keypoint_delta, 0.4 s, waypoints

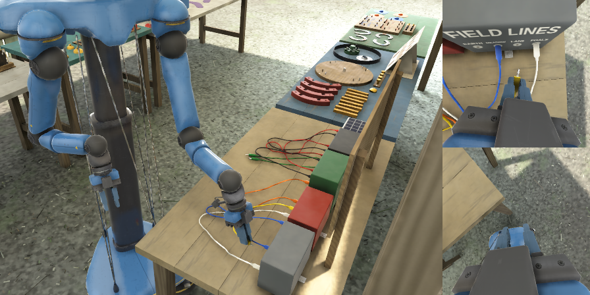R -362 962 1004, 20 91 -35, -87 0 -50, 30. L 119 994 888, 28 92 -27, -70 0 -72, 12. Base. Camera 1079, 2 57 82, 100 -4 0

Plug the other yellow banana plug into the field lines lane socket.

R500500500 L528524458526501525502501514 B500500500
